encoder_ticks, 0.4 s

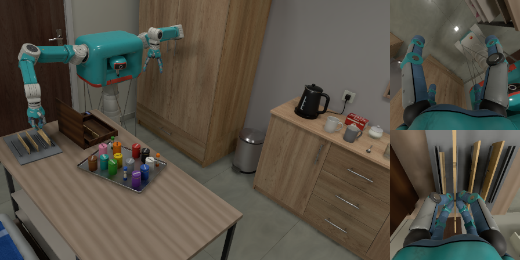R joints 58 103 -81 75 -68 70 -58, 347 -695 96, 0 0 -100, -77 -63 0, 2, tips 0 -8 122, 8 0 122, 0 8 122, -8 0 122. L joints 113 35 -73 86 -66 97 -13, 418 31 309, 0 0 -100, 0 -100 0, 126, tips 0 73 123, 73 0 123, 0 -73 123, -73 0 123. Torso joints 423. Base. Camera 1879 -1309 1071, -53 67 -51, 73 67 12
2711,3219,1127,2897,1276,2847,1392,2,0,-8,122,8,0,122,0,8,122,-8,0,122,3329,2447,1218,3031,1299,3149,1905,126,0,73,123,73,0,123,0,-73,123,-73,0,123,423,0,0,2048

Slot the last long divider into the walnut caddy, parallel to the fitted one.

2681,3406,1120,3112,1305,2804,1398,0,0,11,108,-20,0,100,0,-20,100,20,0,100,3328,2447,1218,3031,1298,3149,1904,126,0,73,123,73,0,123,0,-73,123,-73,0,123,423,0,0,2048
